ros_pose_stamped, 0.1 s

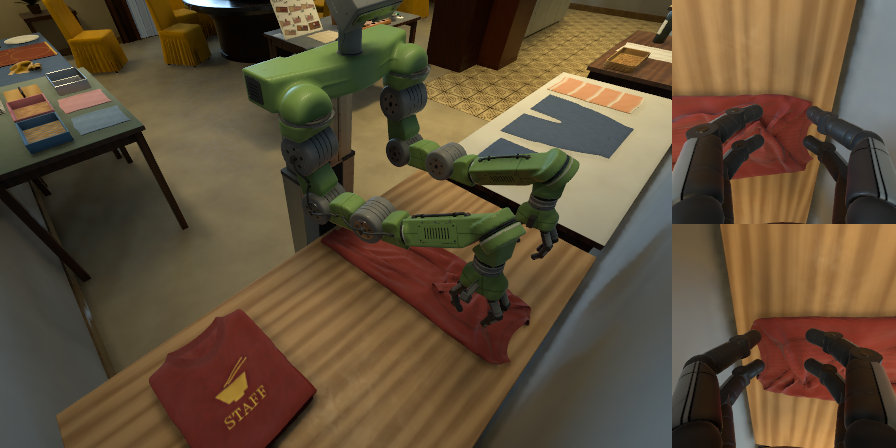R 601 -143 991, 14 0 -99, -99 0 -14, 45, tips 19 -31 147, 18 31 147, -18 31 147, -18 -30 147. L 600 137 990, 14 0 -99, 99 0 14, 44, tips 18 30 147, 18 -30 147, -18 -30 147, -18 30 147. Base. Camera 661 -653 1694, -51 48 -71, 70 72 -2
right_pose: {position: {x: 0.6009, y: -0.1435, z: 0.9911}, orientation: {x: -0.706, y: 0.705, z: -0.050, w: 0.048}}
right_gripper: {position: 0.0451}
right_thumb: {thumb_x: 0.0188, thumb_y: -0.0306, thumb_z: 0.1470}
right_index: {index_x: 0.0184, index_y: 0.0305, index_z: 0.1472}
right_middle: {middle_x: -0.0184, middle_y: 0.0306, middle_z: 0.1469}
right_ring: {ring_x: -0.0184, ring_y: -0.0304, ring_z: 0.1472}
left_pose: {position: {x: 0.6004, y: 0.1367, z: 0.9902}, orientation: {x: 0.704, y: 0.707, z: 0.049, w: 0.048}}
left_gripper: {position: 0.0444}
left_thumb: {thumb_x: 0.0182, thumb_y: 0.0304, thumb_z: 0.1471}
left_index: {index_x: 0.0184, index_y: -0.0300, index_z: 0.1471}
left_middle: {middle_x: -0.0184, middle_y: -0.0300, middle_z: 0.1470}
left_ring: {ring_x: -0.0184, ring_y: 0.0300, ring_z: 0.1470}
base: {forward: 0.0000, left: 0.0000, turn_left: 0.000}

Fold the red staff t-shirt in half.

right_pose: {position: {x: 0.6058, y: -0.1413, z: 0.9845}, orientation: {x: -0.706, y: 0.705, z: -0.045, w: 0.045}}
right_gripper: {position: 0.0452}
right_index: {index_x: 0.0184, index_y: 0.0307, index_z: 0.1472}
right_middle: {middle_x: -0.0184, middle_y: 0.0307, middle_z: 0.1469}
right_ring: {ring_x: -0.0184, ring_y: -0.0306, ring_z: 0.1471}
left_pose: {position: {x: 0.6053, y: 0.1330, z: 0.9838}, orientation: {x: 0.704, y: 0.707, z: 0.046, w: 0.046}}
left_thumb: {thumb_x: 0.0182, thumb_y: 0.0305, thumb_z: 0.1470}
left_index: {index_x: 0.0184, index_y: -0.0301, index_z: 0.1471}
left_middle: {middle_x: -0.0184, middle_y: -0.0301, middle_z: 0.1469}
left_ring: {ring_x: -0.0184, ring_y: 0.0302, ring_z: 0.1470}
base: {forward: -0.0003, left: -0.0002, turn_left: 0.000}
